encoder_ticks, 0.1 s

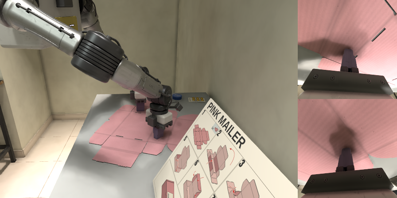R joints 71 19 -115 82 73 -58 15, 490 -80 15, 0 0 -100, 85 -53 0, 0. L joints 13 26 -47 110 27 -98 68, 359 139 15, 1 0 -100, 31 -95 0, 0. Torso joints 424. Base. Camera 616 -825 483, -20 90 -38, 98 22 0
2852,2262,739,2982,2884,1392,2214,0,2194,2349,1518,3295,2360,935,2822,0,424,0,0,2048

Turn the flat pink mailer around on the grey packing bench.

2850,2249,740,2957,2895,1394,2170,0,2184,2342,1521,3301,2351,924,2851,0,423,0,0,2048
